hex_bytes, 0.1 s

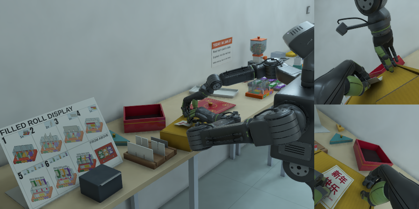R 131 649 1620, -17 98 -11, -86 -10 50, 12, tips 15 33 124, 21 61 126, 4 60 125, -12 61 122, -28 63 109. L 144 639 1515, -61 64 48, 53 77 -35, 0, tips 13 -47 123, 21 -55 123, 3 -59 123, -12 -53 120, -27 -58 110. Base. Camera 740, -2 34 94, 100 5 0

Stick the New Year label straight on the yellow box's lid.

800800800800800800D6E800800800800800800800800800800800800800800800800800800800800800FFF800800800800800800800800800800800800800800800800800800
